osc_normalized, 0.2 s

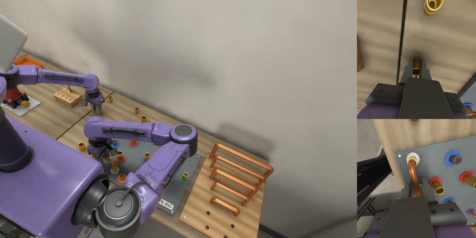R 302 30 937, 0 0 -100, 100 -3 0, 31. L 564 288 873, 0 0 -100, 0 -100 0, 21. Base. Camera -39 -369 1741, 66 18 -73, 40 -91 14

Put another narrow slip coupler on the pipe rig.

[0.002, 0.001, 0.141, 0.000, 0.000, 0.000, 0.34, 0.001, -0.011, 0.117, 0.000, 0.000, 0.000, 1.00, 0.000, 0.000, 0.000]
